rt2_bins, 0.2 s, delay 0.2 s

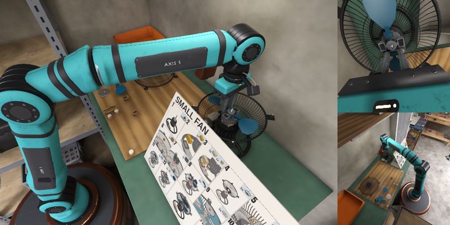R 767 -235 168, -1 -2 -100, -100 -6 2, 25. Base. Camera 385 -523 637, 31 59 -74, 86 -51 -5

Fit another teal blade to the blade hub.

0 122 141 139 128 129 128 190 128 128 128
